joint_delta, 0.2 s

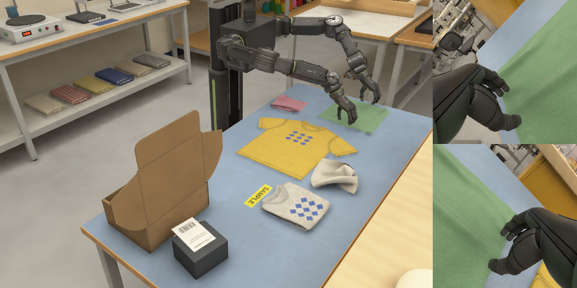R joints 99 23 -118 77 68 -48 68, 661 -103 29, 0 0 -100, 100 3 0, 41, tips 13 12 104, 18 66 105, 3 66 105, -11 66 102, -23 68 92. L joints 96 27 -113 76 66 -49 63, 669 128 29, 0 0 -100, -100 2 0, 41, tips 13 -12 104, 18 -66 105, 3 -66 105, -11 -67 102, -24 -68 92. Torso joints 614. Base. Camera 1201 -1581 882, -56 63 -55, 76 65 -4

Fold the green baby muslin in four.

R489497498497487504512499t500500500l500499500 L491499497501487502513500t500501500i500500500m500500500r500501500l500500500
